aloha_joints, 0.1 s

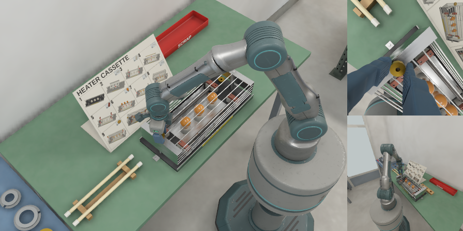R joints -44 25 107 -9 50 -162, 416 334 135, 7 -10 -99, 53 -84 12, 28. Torso joints 173. Base. Camera -171 858 1347, 41 -41 -82, -72 -69 -2
[-0.772, 0.428, 1.867, -0.158, 0.869, -2.825, 0.31, 0.173, 0.000, 0.000, 0.000]

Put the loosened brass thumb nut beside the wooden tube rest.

[-0.774, 0.407, 1.851, -0.153, 0.908, -2.817, 0.21, 0.173, 0.000, 0.000, 0.000]
